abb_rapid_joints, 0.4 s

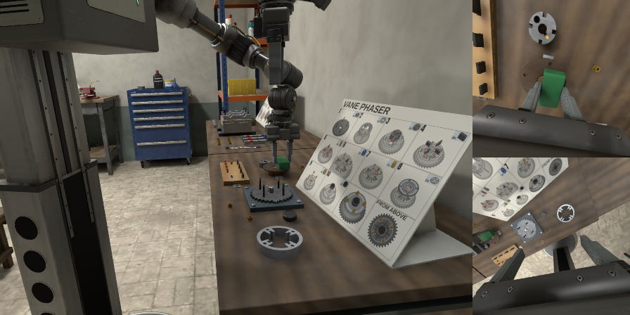R joints 124 -11 -133 103 -36 23 -158, 456 8 339, 0 0 -100, 0 -100 0, 110. L joints 53 49 -82 87 -66 -22 48, 453 381 55, 0 -1 -100, 96 29 0, 39. Torso joints 888. Base. Camera 494 -627 352, -19 94 -27, 98 19 -3
T_ROB_R: MoveAbsJ [123.9,-11.0,-132.6,103.2,-35.8,22.7,-157.7], vmax, fine, tool0;
T_ROB_R: g_MoveTo 110.0;
T_ROB_L: MoveAbsJ [52.9,48.8,-82.4,86.6,-66.3,-21.7,48.2], vmax, fine, tool0;
T_ROB_L: g_MoveTo 38.7;
Set_torso [887.9];
Set_base [0.0,0.0,0.0];

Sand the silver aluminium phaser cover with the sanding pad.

T_ROB_R: MoveAbsJ [123.9,-11.0,-132.6,103.1,-35.8,22.9,-157.7], vmax, fine, tool0;
T_ROB_L: MoveAbsJ [49.7,52.7,-82.5,93.3,-64.8,-24.6,50.3], vmax, fine, tool0;
T_ROB_L: g_MoveTo 28.2;
Set_base [0.3,0.0,0.0];
